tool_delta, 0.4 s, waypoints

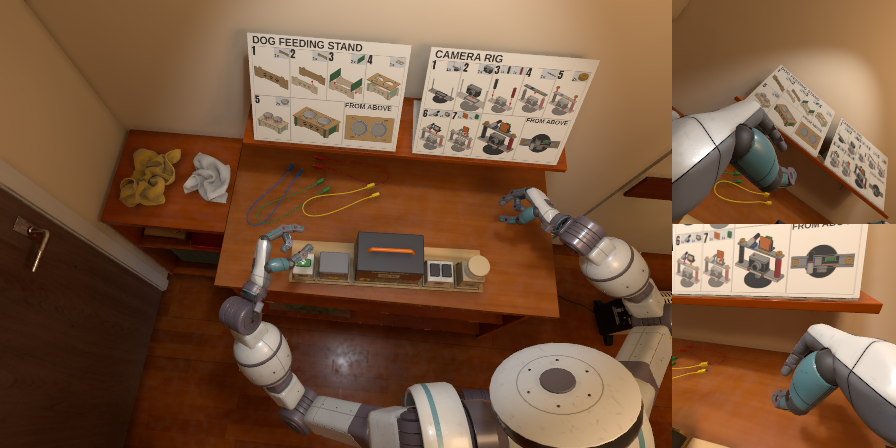R 532 1217 546, -54 83 14, 13 -8 99, 16, tips 22 32 153, 23 82 155, 8 55 93. L -83 1083 398, 87 16 47, 42 28 -87, 18, tips 22 -30 153, 23 -83 155, 8 -54 93. Base. Camera 2181, 1 93 38, 100 -1 0

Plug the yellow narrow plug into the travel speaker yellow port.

R543492579510504489490t500508498i501491498m500499499 L484496517494490518497t499496500i500501500m500500500
